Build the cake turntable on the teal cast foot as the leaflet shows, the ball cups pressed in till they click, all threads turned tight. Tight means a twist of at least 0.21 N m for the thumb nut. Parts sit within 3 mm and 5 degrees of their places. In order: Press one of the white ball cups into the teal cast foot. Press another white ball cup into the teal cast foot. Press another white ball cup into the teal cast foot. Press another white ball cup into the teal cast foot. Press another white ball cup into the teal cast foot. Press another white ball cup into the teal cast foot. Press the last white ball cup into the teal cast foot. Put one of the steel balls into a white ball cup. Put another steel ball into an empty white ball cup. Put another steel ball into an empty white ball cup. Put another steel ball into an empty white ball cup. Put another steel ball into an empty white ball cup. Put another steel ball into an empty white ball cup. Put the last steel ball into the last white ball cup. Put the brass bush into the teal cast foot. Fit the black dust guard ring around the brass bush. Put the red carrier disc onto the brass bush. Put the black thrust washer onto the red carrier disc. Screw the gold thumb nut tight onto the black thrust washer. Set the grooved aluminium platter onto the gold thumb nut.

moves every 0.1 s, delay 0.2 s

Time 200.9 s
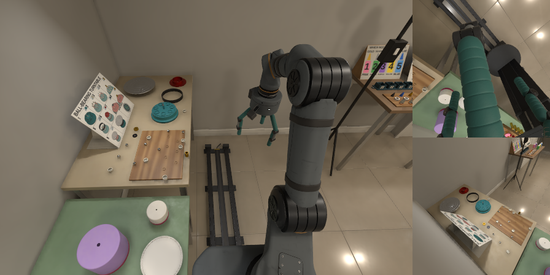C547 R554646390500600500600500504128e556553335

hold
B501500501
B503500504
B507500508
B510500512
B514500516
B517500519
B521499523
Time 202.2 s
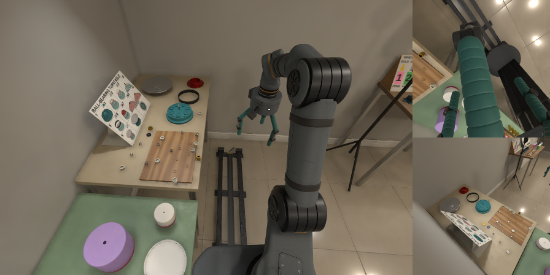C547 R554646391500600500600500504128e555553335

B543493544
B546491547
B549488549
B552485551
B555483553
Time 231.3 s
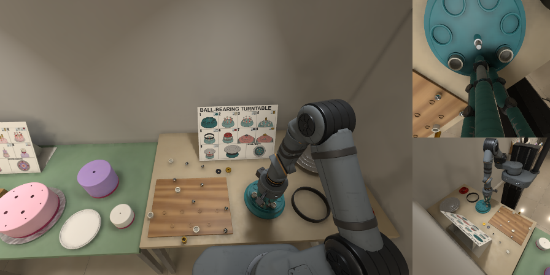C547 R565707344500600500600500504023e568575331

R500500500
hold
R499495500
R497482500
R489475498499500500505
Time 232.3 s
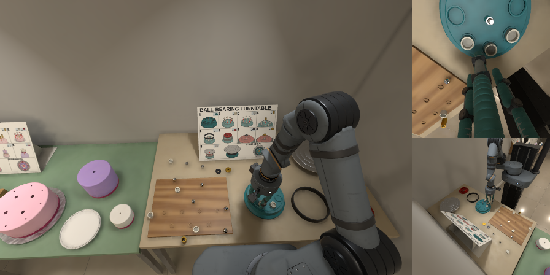C547 R551698342500600500600500504040e556567326

R452502490
R452502488
R452503487
R452505485
R454505481
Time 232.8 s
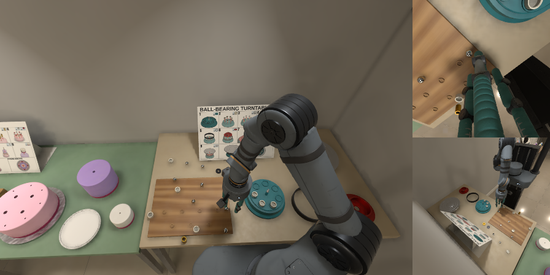C547 R525698336501600500600499504040e537569322

R456506477
R458506477
R463507478
R470509481
R478511486
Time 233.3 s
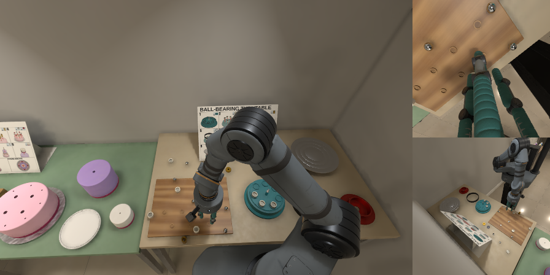C547 R503701326501600500600499504040e522572316

R486510492
R494505496
R499501499
hold
hold
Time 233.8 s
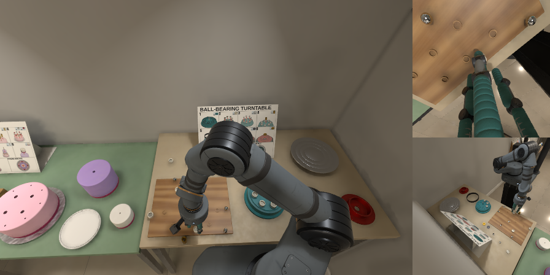C547 R493705319500600500600500504040e513577312

R500509500
R500517500
R500520500e495517501
R500518500
R501514500
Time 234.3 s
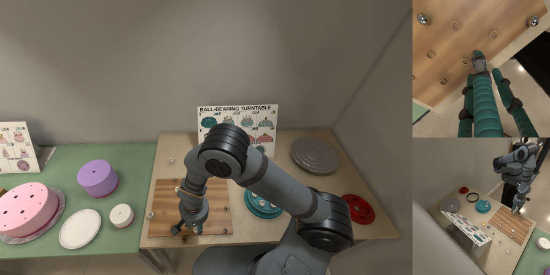C547 R493709319500600500600500504040e511580313

R500510500
R499505500
hold
R500500500
hold
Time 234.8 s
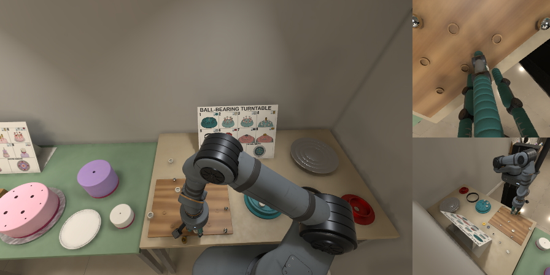C547 R493716319500600500600500504040e510586313

R500500500500500500474
R500500500
hold
hold
hold
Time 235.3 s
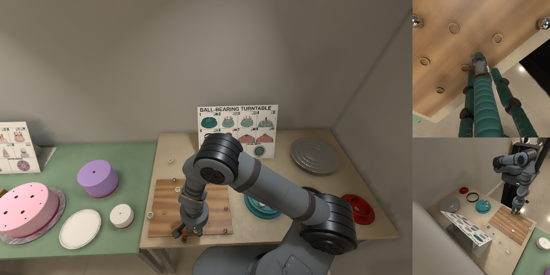C547 R493716319500600500600500504028e510586313

hold
hold
hold
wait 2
R502486501
R507472504
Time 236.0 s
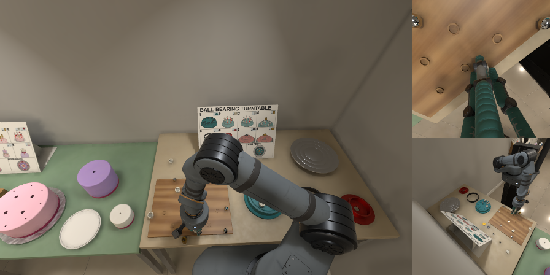C547 R493717319500600500600500504023e510586313

R521472513
R535480522
R542487528
R545492530
R546494530
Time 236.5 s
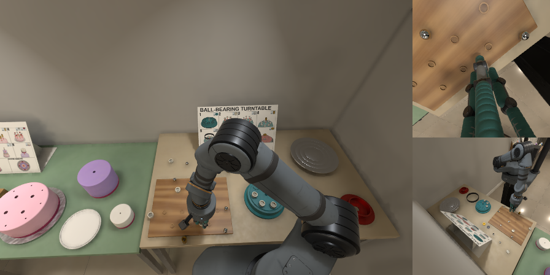C547 R503705326499600500600501504023e523575318

R546494529
R545493529
R545494529
R545494530
R546494530
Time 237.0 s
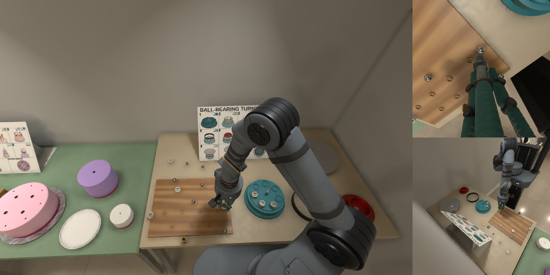C547 R525702341499600499600501504023e539572327

R546494529
R545495530501500499500
R542497528
R537501525
R527508518
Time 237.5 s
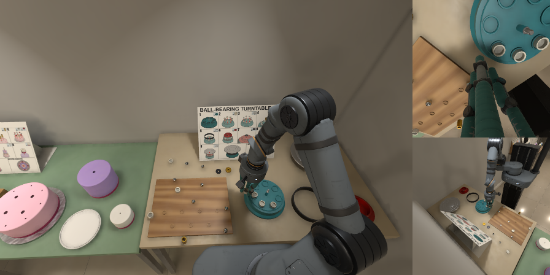C547 R549699357499600499600501504023e558571335

R516513511
R507509505
hold
R499500500
hold
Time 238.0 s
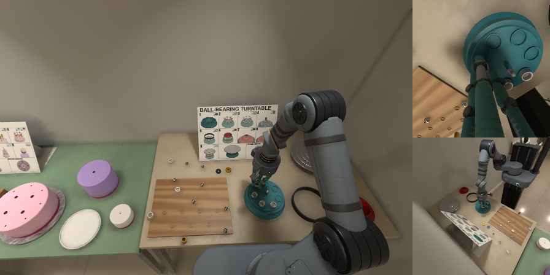C547 R562702365500600499600500504023e567575340

hold
hold
R500505500e501505498
R500509500
R500508500
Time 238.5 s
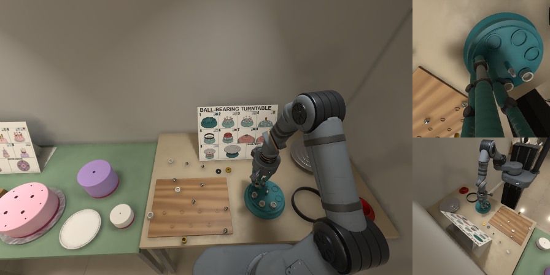C547 R562702365500600500600500504023e567576340

R500506501
R500504501
R500504500
R500505500
R500506500
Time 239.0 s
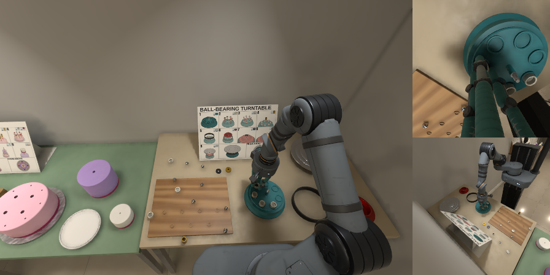C547 R562706366500600500600500504023e567579341

R500509500
R500510500
R500510500
R500509500
R500505500
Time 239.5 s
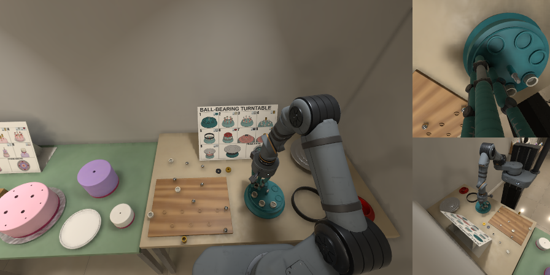C547 R562706366500600500600500504023e567579342

R500500500
R500499500
hold
hold
R500499500500500500512
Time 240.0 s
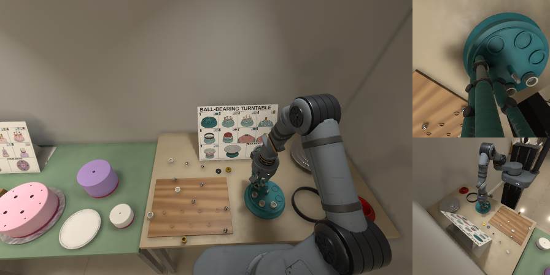C547 R562706365500600500600500504023e567578341

hold
hold
hold
hold
hold
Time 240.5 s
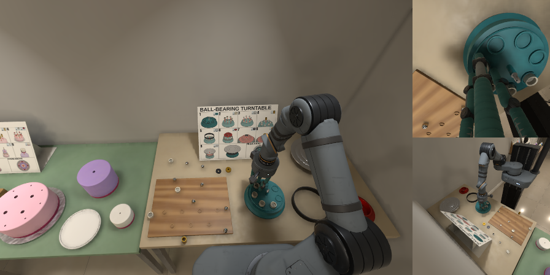C547 R562706366500600500600500504035e567578341

R499492500
R496479500
R484476500500500500505
R465485499
R452495500
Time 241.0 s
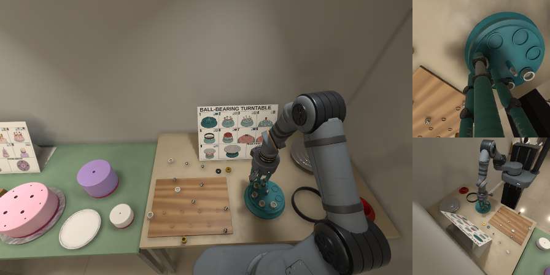C547 R561700366500600500600500504035e566575339

R447501501
R447503501
R448504499
R448504499
R447503499
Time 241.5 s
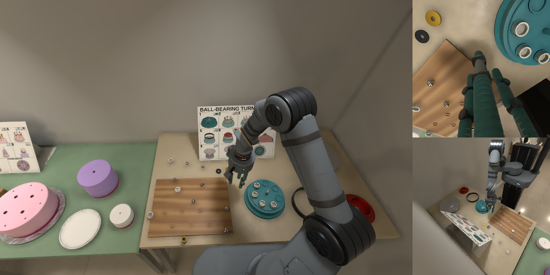C547 R535698365501600500600499504040e550573339

R447503500
R447503500e467512499
R448503500
R448503499
R448504500
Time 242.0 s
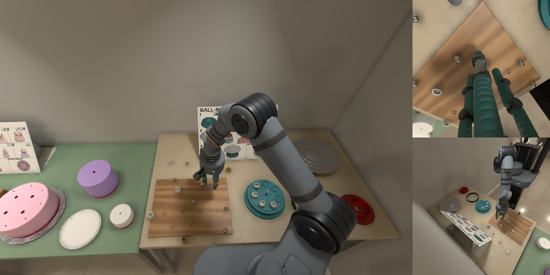C547 R506701365501600500600499504040e530579339

R447504501
R450504500
R454504500
R462506500
R473510500
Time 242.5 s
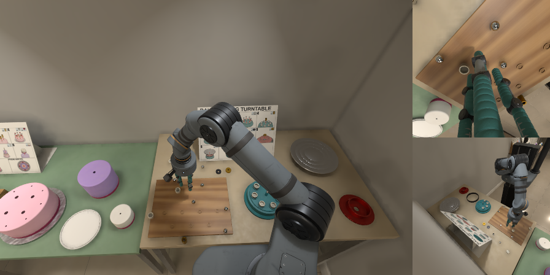C547 R478703364501600500600499504040e511586339

R484509500
hold
hold
hold
R500500500
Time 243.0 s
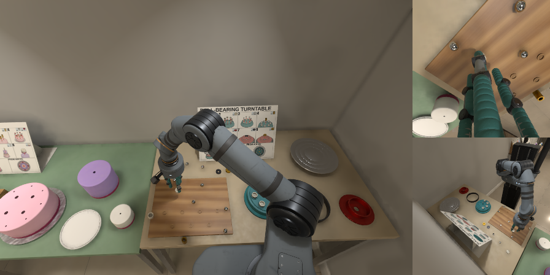C547 R468707364501600500600499504040e501591340

R500502500
R500509500
R501516501
R500519501
R500518501
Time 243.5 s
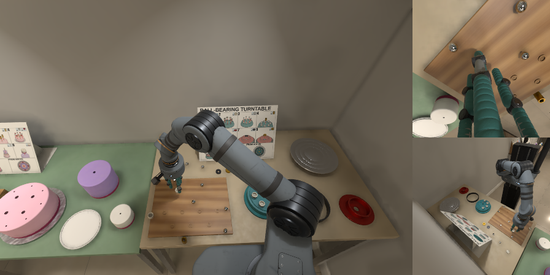C547 R468710365500600500600500504040e501594341

R500515500
R501510500
R501505500
R500501501
hold
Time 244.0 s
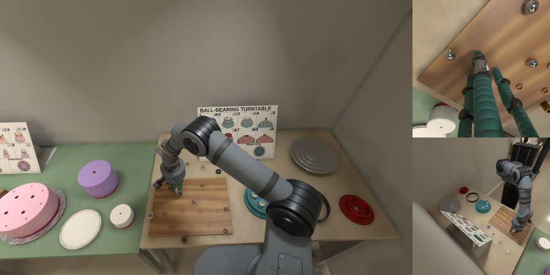C547 R468717365500600500600500504040e499599341

hold
R500500500500500500474
hold
hold
hold
hold
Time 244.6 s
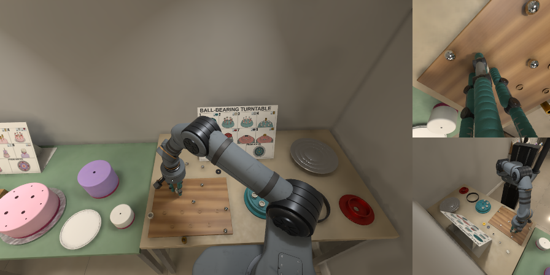C547 R468717365500600500600500504025e499599342

hold
hold
hold
R502486500
R507473500
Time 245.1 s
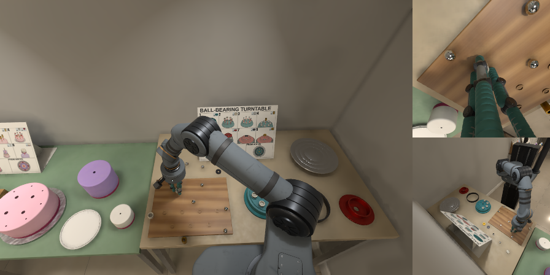C547 R468717365500600500600500504023e499599342

R524472501
R541480501
R551488502
R553493502e538488500
R553495502
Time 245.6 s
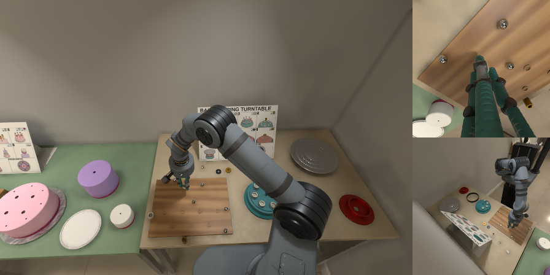C547 R483706366500600501600500504023e512586340

R553495501
R553495501
R553496502
R553496502
R553495502
